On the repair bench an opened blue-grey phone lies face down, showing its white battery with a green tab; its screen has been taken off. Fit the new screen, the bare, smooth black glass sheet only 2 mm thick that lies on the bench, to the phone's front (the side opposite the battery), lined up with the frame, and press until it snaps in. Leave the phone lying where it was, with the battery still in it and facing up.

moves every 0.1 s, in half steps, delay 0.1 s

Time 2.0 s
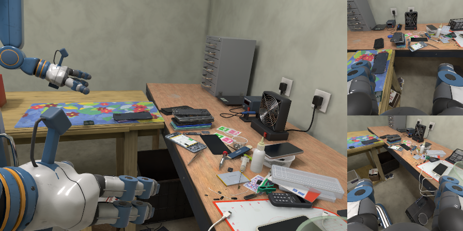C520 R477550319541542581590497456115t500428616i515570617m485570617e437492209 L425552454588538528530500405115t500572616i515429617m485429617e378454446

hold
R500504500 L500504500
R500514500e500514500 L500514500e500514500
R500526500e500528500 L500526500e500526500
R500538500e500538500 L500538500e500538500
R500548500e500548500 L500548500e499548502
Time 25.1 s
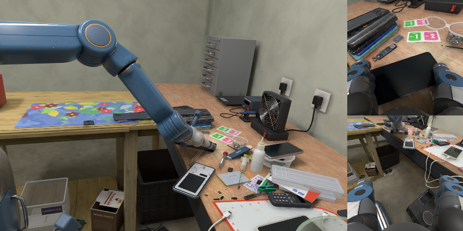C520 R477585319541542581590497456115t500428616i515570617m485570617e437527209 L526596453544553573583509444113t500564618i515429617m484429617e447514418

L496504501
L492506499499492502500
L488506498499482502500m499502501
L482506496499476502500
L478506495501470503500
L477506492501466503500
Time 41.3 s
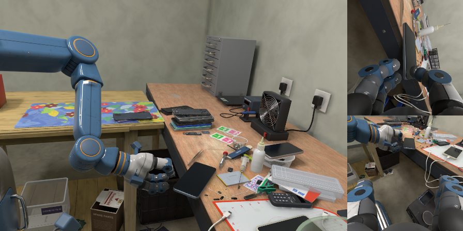C520 R477585319541542581590497456115t500428616i515570617m485570617e437527209 L499597391592535516538409482017t500520614i515481616m485481616e424529438

L500514500477526475500
L504512501475526479500
L503510503478522484500
L503508503487514489500
L503504503494506494500
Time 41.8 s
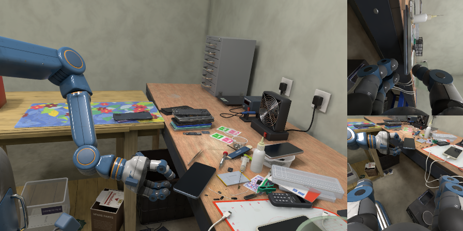C520 R477585319541542581590497456115t500428616i515570617m485570617e437527209 L500600391598518491518402496024t500524616i515478617m485478617e415536441

hold
L500500500
hold
hold
L513498498499500502500
L528498497
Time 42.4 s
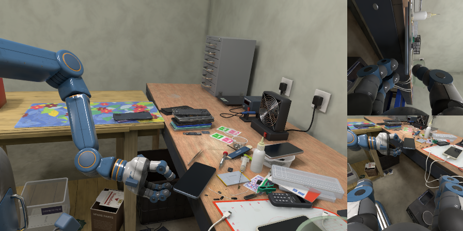C520 R477585319541542581590497456115t500428616i515570617m485570617e437527209 L500601391598515488515401498024t500524616i515478617m485477617e414538441

L533498496501502503500
L530500497
L523498499499500502500
L513498498499500502500t500497500i500503500m500502500
Lt500495500i500505500m500504500
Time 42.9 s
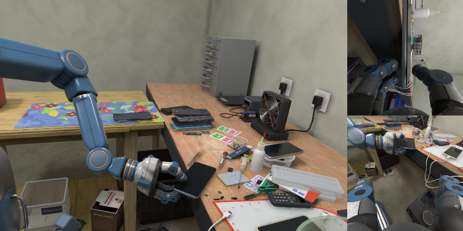C520 R477585319541542581590497456115t500428616i515570617m485570617e437527209 L508601391598517487517401498024t500524616i515478617m485477617e418537439

Lt500495500
L500500500t500494500i500505500m500505500
Lt500494500i500505500m500505500
Lt500494500i500505500m500505500
Lt500494500i500507502m500505500
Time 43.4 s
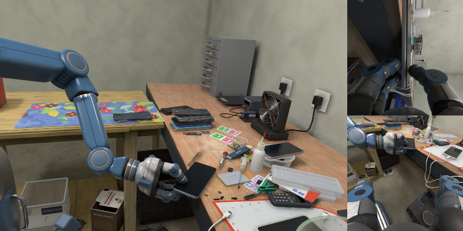C520 R477585319541542581590497456115t500428616i515570617m485570617e437527209 L508601391598517487517402498011t500517616i515484618m485483617e419537439

Lt500499499i500507502m500506502
Li500507501m500507503
Lt500501499i500502498m500508501
L500496500
L503476505504500499500t500497499i500503498
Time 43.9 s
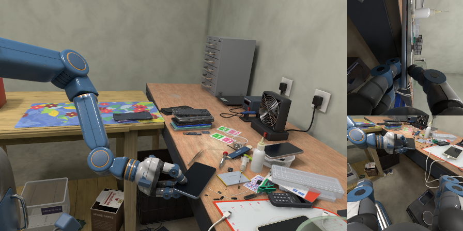C520 R477585319541542581590497456115t500428616i515570617m485570617e437527209 L508601391598517487517402498005t500516616i515488621m485489621e419537439

L504456514513500498500t500491495i500510496m500508495
L507450530535498495500t500484489i500518492m500514490
L511450544560498490500t500479483i500523486m500518486
L512456554573500490500i501523485m501516488
L510466560576498493500t500481485e521438492
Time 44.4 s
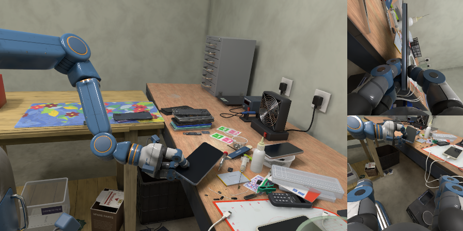C520 R477585319541542581590497456115t500428616i515570617m485570617e437527209 L511588400599516494512410459000t500513614i514489621m484493618e422522440

L507474561575496495500t500482486e521446488
L505478561575496495500e519454487
L502482564575498497500
L500486563574496499500
L498490563573494501500
